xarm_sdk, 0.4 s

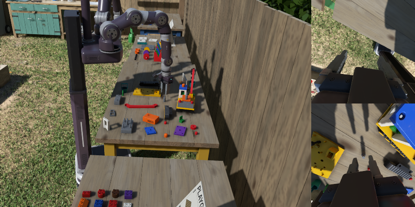R 426 -158 877, 0 0 -100, 44 -90 0, 34. L 209 515 1070, 0 0 -100, 0 -100 0, 94. Base. Camera -119 -1798 1677, 25 85 -46, 96 -26 4
right.set_servo_cartesian([425.7, -158.3, 877.3, -179.8, -0.1, 26.2])
right.set_gripper_position(304)
left.set_servo_cartesian([208.8, 514.6, 1070.4, 179.9, 0.1, 0.0])
left.set_gripper_position(850)
base.move(0.0, 0.0, 0.0)

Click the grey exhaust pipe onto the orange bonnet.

right.set_servo_cartesian([425.5, -159.4, 873.9, -180.1, -0.1, 26.1])
left.set_servo_cartesian([209.0, 515.4, 1070.0, 179.9, 0.1, 0.0])
base.move(0.1, 0.0, 0.0)
